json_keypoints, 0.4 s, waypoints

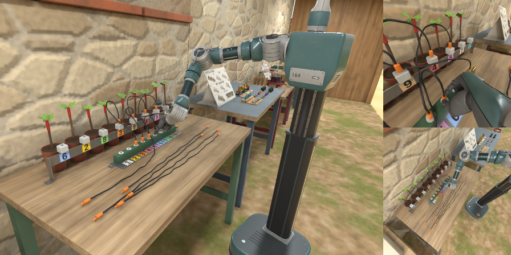R 405 -585 68, 38 -46 -80, -77 -64 0, 2, tips 13 36 124, 17 60 125, 7 45 63, -10 43 56, -22 42 51. Base. Camera 1121 339 558, -68 -63 -37, -69 72 6
{"arm": {"points": [359.5, -529.3, 163.8, 413.8, -577.6, 67.7, 397.2, -591.4, 67.7], "thumb": [13.5, 36.1, 123.7], "index": [16.8, 60.2, 125.5], "middle": [6.9, 45.2, 62.6], "ring": [-10.5, 42.8, 56.2], "little": [-21.9, 41.7, 51.1]}, "base": [0.0, 0.0, 0.000]}

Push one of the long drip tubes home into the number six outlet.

{"arm": {"points": [376.2, -551.5, 187.1, 415.8, -578.9, 76.4, 395.4, -595.8, 76.5], "thumb": [13.4, 33.1, 123.6], "index": [17.1, 62.3, 125.4], "ring": [-10.2, 42.4, 56.5], "little": [-21.3, 40.9, 51.4]}, "base": [0.2, 0.1, 0.000]}
